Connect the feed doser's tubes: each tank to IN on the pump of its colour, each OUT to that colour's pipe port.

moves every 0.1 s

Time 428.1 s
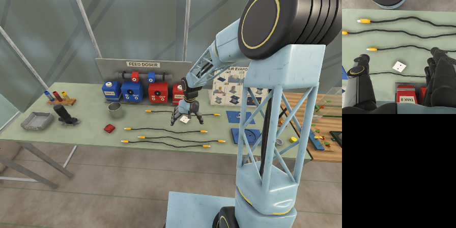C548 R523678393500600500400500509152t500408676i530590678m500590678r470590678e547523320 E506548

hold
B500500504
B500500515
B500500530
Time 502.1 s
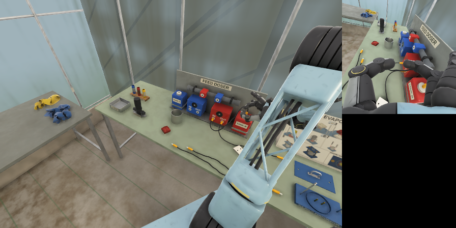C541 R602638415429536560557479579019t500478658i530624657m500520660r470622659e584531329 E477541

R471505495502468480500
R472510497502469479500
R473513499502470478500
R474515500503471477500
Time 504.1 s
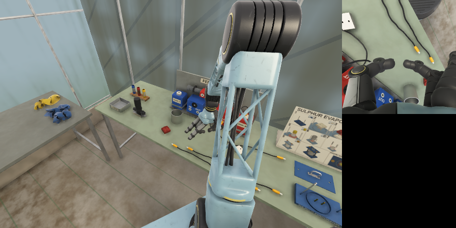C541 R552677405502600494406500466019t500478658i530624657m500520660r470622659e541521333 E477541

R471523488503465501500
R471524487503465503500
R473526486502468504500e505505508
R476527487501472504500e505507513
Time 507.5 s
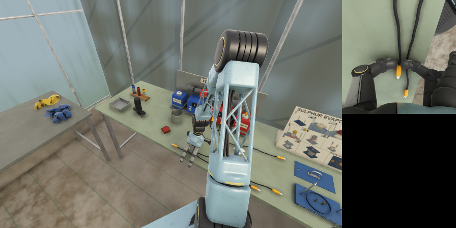C541 R537714397496600494447493416007t500484658i530624657m500514660r470621660e547539358 E477541

Rt500504500m500495500
Rt500504500m500495500
Rt500504500m500499500
Rt500500499m500498499
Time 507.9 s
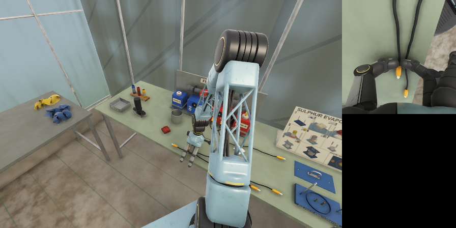C541 R537714397496600494447493416001t500488658i530624657m500512661r470621660e547539358 E477541

Rt500503498i500498502m500493497r500503498
Ri500496503r500501499
R500499500i500495504m500493497
R500495501t500503498i500496504r500498501
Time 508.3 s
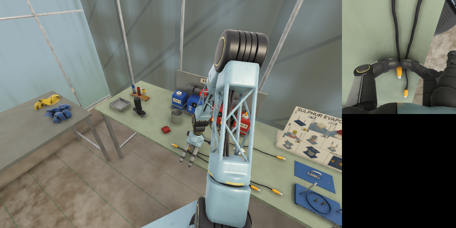C541 R537714397496600494447493416000t500488658i530621660m500511661r470622660e547538358 E477541

R500489501i500497503m500492496r500496503
R500484500t500504497i500496503r500495504
R500481499i500497502m500491495r500494505
R500479500t500505497i500496503r500493505e498487484
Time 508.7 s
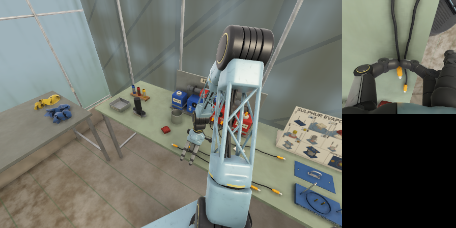C541 R537709397496600494447493416000t500488658i530616664m500511661r470617663e547535353 E477541

R500479501i500493505m500490494r500494504e497488484
R499481500t500506497i500493505m500489494r500495503e498489485
R500487500t500506496i500494504r500495503e500493490
R500494500t500507496i500495503m500488493r500495503e500497495
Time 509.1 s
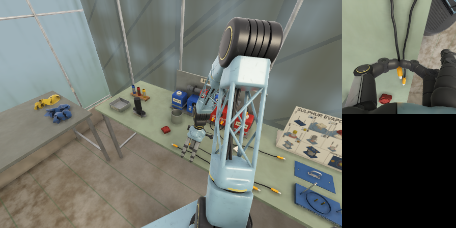C541 R537701397497600494447493416000t500488658i530610668m500510660r470610668e546530347 E477541

Ri500495503m500487492r500495503e500500499
Rt500508495i500495503m500486492r500495503
Ri500495503m500486491r500495503
Ri500495502m500485491
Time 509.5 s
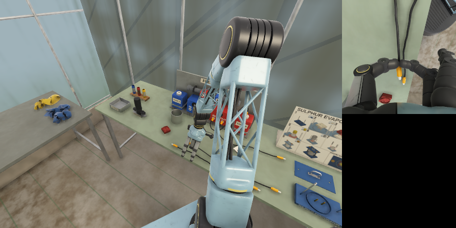C541 R537701397496600494447493416000t500488658i530605671m500510660r470605671e546530347 E477541

Rt500509494i500496502r500496502
Rt500510494i500497502m500484490r500496502
R500495501i500497502m500483490r500496502
R499486504t500511493i500496502m500482489r500496502
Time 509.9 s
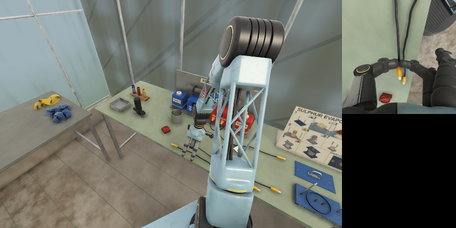C541 R537699397497600494447493416000t500488658i530599674m500510660r470599674e546530346 E477541

R498481513499505501500r500496502
R496483525498512502500i500497501
R496491536496520505500t500512492i500498501m500480487
R496497543494526507500i500499500
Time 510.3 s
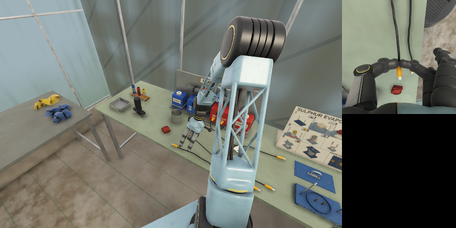C541 R535694409491599491431487428000t500488658i530596676m500510660r470596675e547530347 E477541

R498500546493530510500t500513492i500501499m500479486r500501499
R498501545494532512500i500503498m500478486r500503499e519523525
R500501543495533513500t500514491i500505498m500478485r500505498
R502500541497534514500i500506498m500477485r500505497
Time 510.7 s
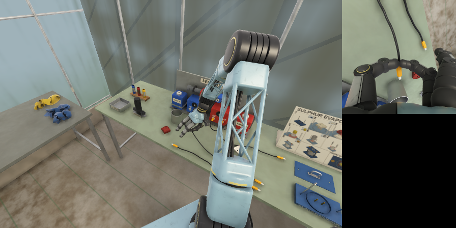C541 R534694427471595491411470467000t500488658i530600674m500510661r470600674e554539357 E477541

R504500541498534514500t500515490i500505498m500476484r500504498
R505500539500534515500m500476483r500503498
R505501539502533515500t500516489i500501499m500475482
R507503539503533515500m500474482
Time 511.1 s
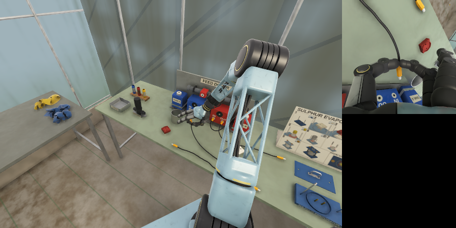C541 R535694444452587509413452510000t500488658i530603672m500510661r470603672e566546361 E477541

R509506541505533514500m500474481
R511510542506533513500t500515490m500476483
R514514540506529511500t500513491m500479486r500501500e540525502
R516517536505524508500t500511493i500502499m500482489r500502499e537528504
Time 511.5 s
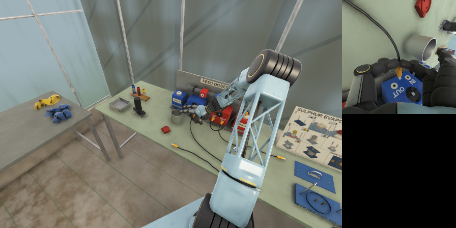C541 R540698461448578535434437540000t500488658i530603672m500510661r470604672e580554362 E477541

R515518529504516505500t500509495i500504498m500486492r500504498e529526506
R512515521t500506496i500506496m500489494r500505497e518521507
R508510513502502500500i500507496m500490494r500506496e509514506
R503505506i500506496r500505496e504507502
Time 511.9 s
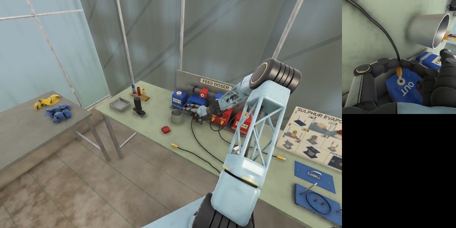C541 R544703469449575542440434545000t500488659i530610668m500510661r470609668e587563365 E477541

Rt500507496i500503498m500489494r500503498e502502500
Rt500508495i500498501m500488493r500499501
R500500499i500495503m500487492r500496503
Rt500509495i500494504r500494504
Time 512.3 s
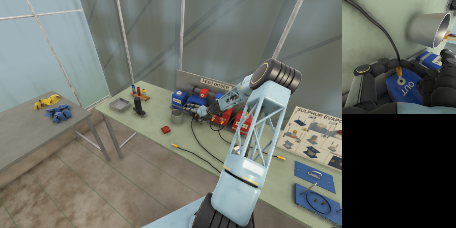C541 R544703469450575543440434545000t500488659i530609669m500510661r470609669e587563365 E477541

R501498499i500494504m500486491r500494503
R503494500499499500500t500509494i500495503m500485491r500495503
R504492500498498500500t500510494i500495502m500484490r500495503
R503493500i500496502r500496502
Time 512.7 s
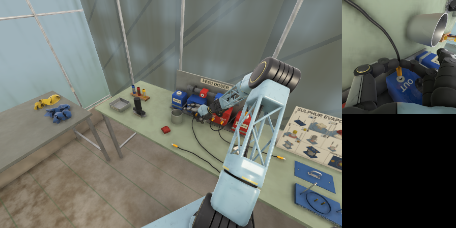C541 R545701469449576541439435545000t500488659i530602673m500510661r470603672e586562365 E477541

R501497501t500511493i500496502m500483489r500496502
R501500503i500497502m500482489r500496502
R500502505i500496502m500482488r500496502
R500503505i500496502r500496502
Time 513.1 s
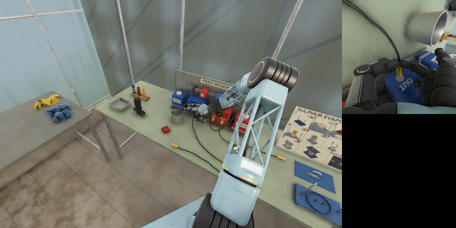C541 R545701471449576541439435545000t500488658i530598675m500510661r470598675e585562366 E477541

R501502504
R502501504i500497501r500498501
Rr500498501
hold
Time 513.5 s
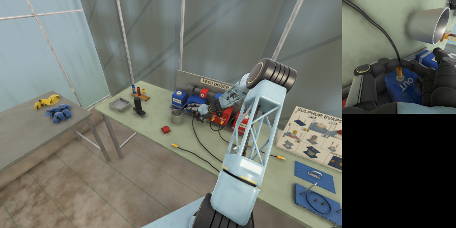C541 R546702472449576541439435545000t500488658i530595676m500510661r470596676e585563367 E477541

Rt500510494m500484490r500499500
Rt500509494i500503499m500486491r500502499
Ri500504498m500485491r500504498
R500498501501499499500t500510494i500504498m500484490
R500496501504498497500i500502499
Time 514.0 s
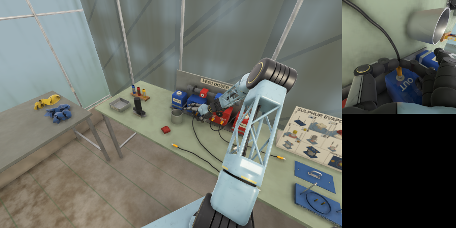C541 R546701472449576541439435545000t500488659i530598675m500510661r470598675e585563367 E477541

R500495500506497496500m500485491
R500495500507497496500t500507495i500503499m500489493r500503499
R501497501505498497500t500505497i500506497m500492496r500506497
R502498503t500504498i500510495m500494497r500510495
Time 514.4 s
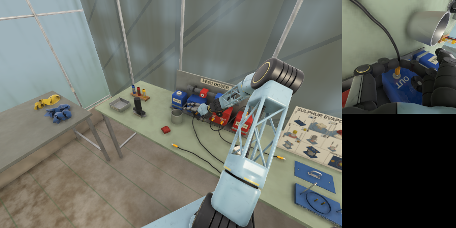C541 R546700472451575545434435537000t500488659i530601673m500510661r470601673e588562364 E477541

R503499505i500510494r500510494
R505499506i500509494r500509494e496501504
R506499506i500507495r500507495e497502503
R506499506i500506496r500506496e498502503
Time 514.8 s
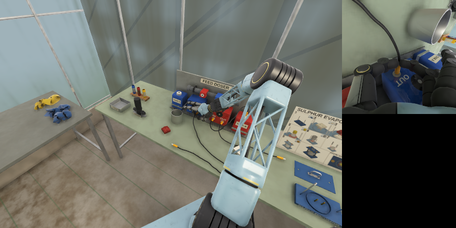C541 R547700473451575545434435536000t500487659i530611667m500510661r470611667e588563365 E477541

R508499506500500500500e499502502
R509499507i500503498r500503498e499502503
R510499508e499502502
R511498510r500501499e499502502
